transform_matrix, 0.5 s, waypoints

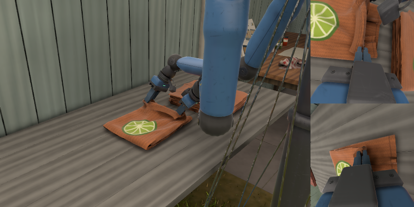R 602 -37 73, 39 39 -83, 0 -91 -42, 7. L 410 -45 80, 62 -6 -78, 1 -100 9, 6. Base. Camera -303 861 652, 63 -65 -42, -72 -69 0
right matrix: 0.921 0.003 0.390 0.602 -0.162 -0.906 0.390 -0.037 0.355 -0.422 -0.834 0.073; gripper: 0.007
left matrix: 0.782 0.006 0.623 0.410 0.058 -0.996 -0.063 -0.045 0.621 0.086 -0.779 0.080; gripper: 0.006
base: 0.000 0.000 0.000

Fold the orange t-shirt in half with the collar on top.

right matrix: 0.930 0.002 0.368 0.606 -0.160 -0.898 0.410 -0.069 0.331 -0.440 -0.835 0.052; gripper: 0.006
left matrix: 0.775 0.007 0.632 0.412 0.049 -0.998 -0.049 -0.074 0.630 0.069 -0.773 0.057
